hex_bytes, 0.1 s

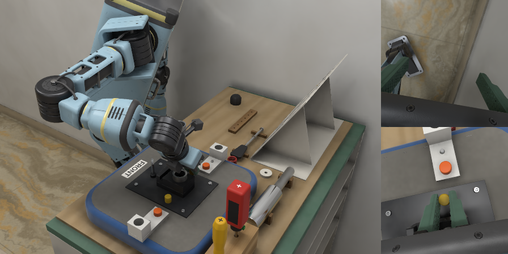R 3 702 877, 31 85 43, 82 -1 -57, 16. L -213 1308 1721, -4 100 9, 56 -6 83, 110. Base. Camera 1648, 0 54 84, 100 0 0

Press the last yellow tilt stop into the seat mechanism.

7E37FE82B800800800FF7800800800800800800000800800800
